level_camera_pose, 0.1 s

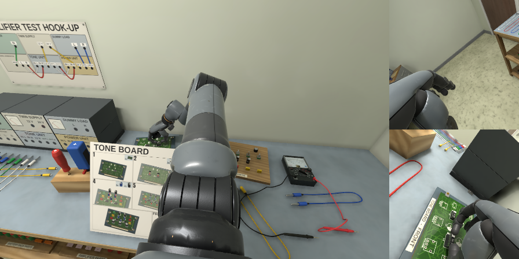R -186 574 687, 3 100 0, -99 3 15, 6, tips 17 30 107, 25 59 109, 6 44 65, -13 41 58. L -531 224 -267, 0 100 0, 99 0 -12, 96, tips 17 13 122, 29 -106 123, 6 -107 125, -18 -107 121. Base. Head -83 35. Camera 608, 0 58 81, 100 0 0
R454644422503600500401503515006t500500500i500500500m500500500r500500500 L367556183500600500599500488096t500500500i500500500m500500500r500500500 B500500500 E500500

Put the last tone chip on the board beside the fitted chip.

R453644422503600500401503515000t502503498i500497499r500500501 E501500
